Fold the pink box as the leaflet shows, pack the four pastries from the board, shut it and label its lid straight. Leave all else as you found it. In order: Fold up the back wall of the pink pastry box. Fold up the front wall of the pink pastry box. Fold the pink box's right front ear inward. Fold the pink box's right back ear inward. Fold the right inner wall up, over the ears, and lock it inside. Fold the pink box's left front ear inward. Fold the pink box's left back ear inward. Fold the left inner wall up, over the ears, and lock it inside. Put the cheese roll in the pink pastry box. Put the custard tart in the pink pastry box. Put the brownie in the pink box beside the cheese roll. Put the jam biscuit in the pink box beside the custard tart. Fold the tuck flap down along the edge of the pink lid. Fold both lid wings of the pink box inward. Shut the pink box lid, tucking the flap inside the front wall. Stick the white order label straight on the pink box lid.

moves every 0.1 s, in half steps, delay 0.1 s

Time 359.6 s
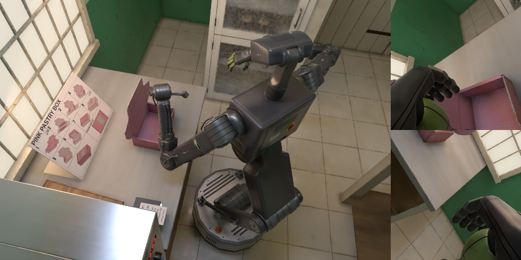C556 R572774544497596527400499493060t515509624i521584625m504584625r487585622l473587609e673729520 L470768480483598499508500400060t515491624i521416626m504415626r487415621l473413609e487778411

B503505488
hold
hold
hold
hold
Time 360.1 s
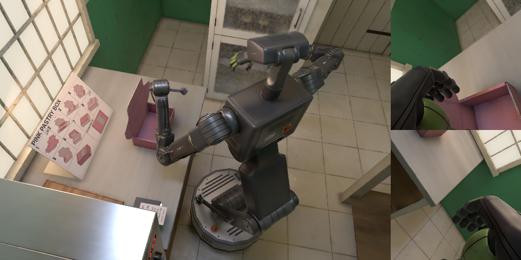C556 R574774544498596527400499496060t515509624i521584625m504584625r487585622l473587609e673729518 L471768483482598500504500400060t515491624i521416626m504415626r487415621l473413609e485778413

hold
hold
Lt500502500i499497500m500505498r500501500
Lt500509501i497490501m500519489r501515496l500508501
Lt500516500i495484500m502537468r501535480l503529495
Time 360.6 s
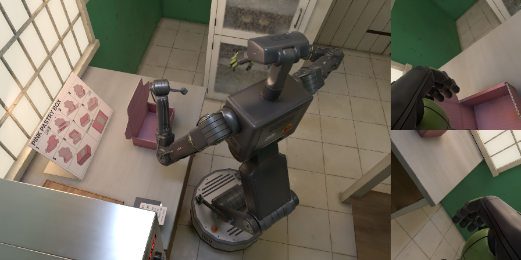C556 R574774544498596527400499496060t515509624i521584625m504584625r487585622l473587609e673729519 L471768483482598500504500400060t515492625i521414626m504419624r487416621l473413609e485778413

Lt500518498i495484498m502533460r502542457l507547473
Li497490497m502518464r502526453l505536457
Lm501505480r502509468l503516460
Ll500501477
Lm500500497r500500496
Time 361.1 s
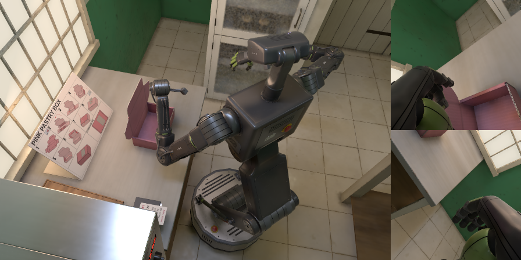C556 R574774544498596527400499496060t515509624i521584625m504584625r487585622l473587609e673729518 L471768483482598500504500400069t515511623i516398625m506456576r490460569l479462565e485778413

Ll500499497
L496500489t500498501i499498500m500500499
L490508466499498502500l500500499e483494449
L483516444501498503500t501496501i500501500e470486409
L479518435501498503500t500497501e473480394
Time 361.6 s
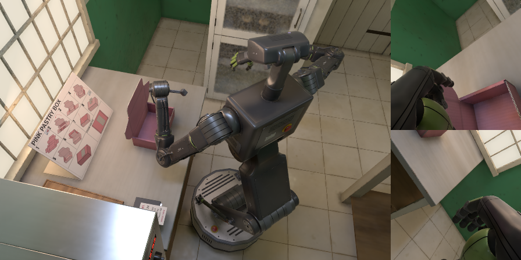C556 R574774544498596527400499496060t515509624i521584625m504584625r487585622l473587609e673729518 L469770479481598499505500400068t515510624i515397624m506456574r490460566l478461560e482777402

L481518436501496503500t500497501i500505501e492486406
L480516438501496503500t500492502i500511502m500500499r500500499l501500499e512494423
L482518439500498504500t500496500i500505500m500501500l501500500
L482518439498498504500m500500501
L482518439498496504500t500500499i500501499m500500501
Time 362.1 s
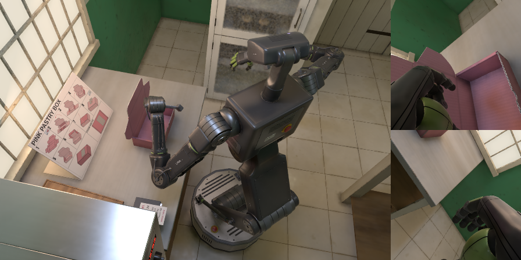C556 R574774544498596527400499496060t515509624i521584625m504584625r487585622l473587609e673729519 L464775462478598499507501400056t515502625i515406626m506457574r490460566l479461559e485775380

L482516439t500498499
L481518436501498503500t500496500i500504500
L481518436500496504500t500496500i500503500
L482518439t500495500i500505500e549504457
L482518439498498504500
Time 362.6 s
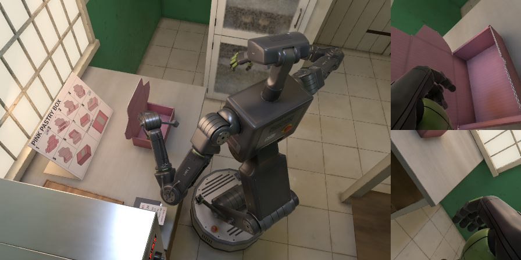C556 R574773544498596527400499496060t515509624i521584625m504584625r487585622l473587609e673729519 L458780445475597499510501401051t515499625i515410625m506456575r490460566l479461560e497776365

L482518439498496504500t500496500i500505500
L482518439500496504500t500495500
L480518438500496504500i500505500
L475518429498492504500t500496500
L472518423499484502500t500496500i500504500
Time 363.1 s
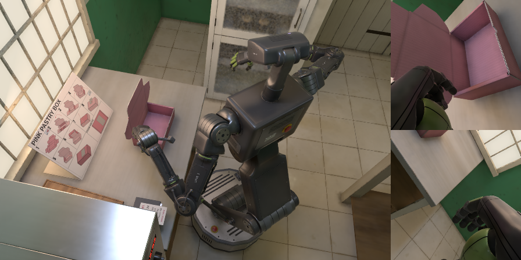C556 R574773544498596527400499496060t515509624i521584625m504584625r487585622l473587609e673729519 L452785428472596497514501401040t515492624i515417625m506456575r490460566l479461560e510774355

L467518416501474503500t500496500
L462514416499468502500t500496500i500502500e546504494
L465510424500464500500t500499500i500502500
L465506435500464500500t500491499i500511499m500500498r500500499l500500499
L465504440500462500500t500499500i500501500m500500499r500500501l500500501
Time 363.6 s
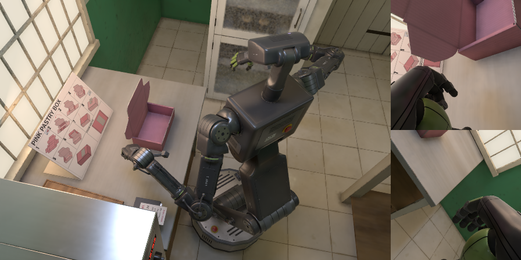C556 R574773544498596527400499496060t515509624i521584625m504584625r487585622l473587609e673729518 L443789406473596491540502408034t515487624i515421625m506456575r490460566l479461560e521775353

L467502441501462498500i500497500r500500501l500500501
L468502443501464498500t500503500m500500501
L468504443500464500500t500501500
L468504443500462500500l500500499
L469502442499462497500
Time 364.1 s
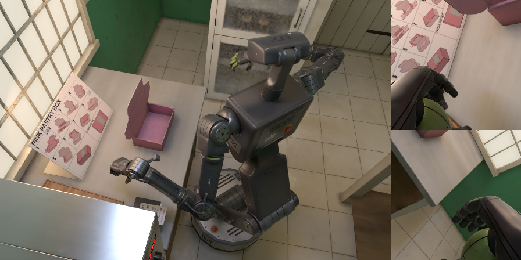C556 R574773544498596527400499496060t515509624i521584625m504584625r487585622l473587609e673729518 L434791390479596483570503428032t515486624i515420625m506457574r490460567l479461560e522776355

L469502442499464497500
L466502443500464500500
L466502443500462500500
L466502443500462500500e479508514
L468504443500464500500e477506515
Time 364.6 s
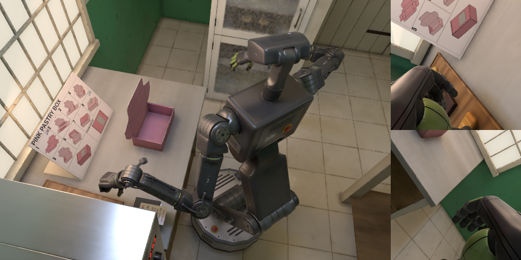C556 R574773544498596527400499496060t515509624i521584625m504584625r487585622l473587609e673729518 L425792373488597478591502458033t515486624i515420625m506457574r490460567l478461559e517777357

L470510444500464500500
L473530451500468500500
L481542463498478499500
L491528482498490499500
hold
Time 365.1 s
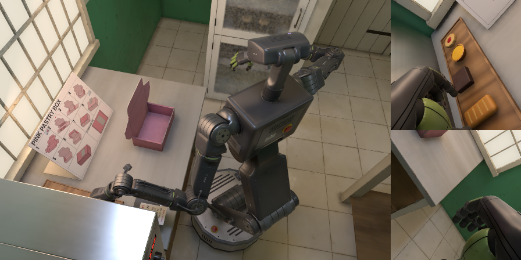C556 R574773544498596527400499496060t515509624i521584625m504584625r487585622l473587609e673729518 L418799360495597476599501484033t515486624i515420625m506457574r490460567l478461559e514779360

hold
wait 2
L500498500
hold
L501496498
hold
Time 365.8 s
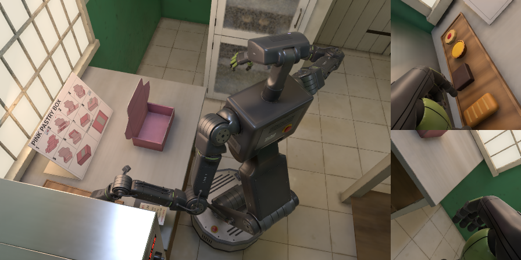C556 R574773544498596527400499496060t515509624i521584625m504584625r487585622l473587609e673729518 L418799360495597476599501484033t515486624i515420625m506457574r490460567l478461559e514779360

L500498500
hold
L500504500
L498522499
L499538497500502500500
L499540497
